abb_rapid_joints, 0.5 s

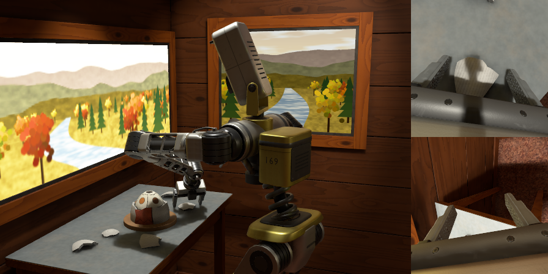R joints 38 68 -35 105 -122 68 -89, 521 -379 127, 57 1 -82, -73 -46 -51, 83. L joints 87 10 -119 107 -143 54 87, 415 -67 21, 48 -34 -81, -58 -81 0, 98. Torso joints 355. Base. Camera -762 1296 631, 61 -77 -18, -79 -62 -1
T_ROB_R: MoveAbsJ [37.6,67.5,-35.1,104.7,-121.6,67.6,-88.5], vmax, fine, tool0;
T_ROB_R: g_MoveTo 83.1;
T_ROB_L: MoveAbsJ [87.5,10.0,-119.1,107.3,-143.1,54.1,87.5], vmax, fine, tool0;
T_ROB_L: g_MoveTo 98.1;
Set_torso [354.8];
Set_base [0.0,0.0,0.0];

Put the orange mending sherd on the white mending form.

T_ROB_R: MoveAbsJ [37.5,67.5,-35.1,104.7,-121.7,67.5,-88.5], vmax, fine, tool0;
T_ROB_L: MoveAbsJ [87.5,9.7,-119.9,106.9,-143.7,53.5,88.2], vmax, fine, tool0;
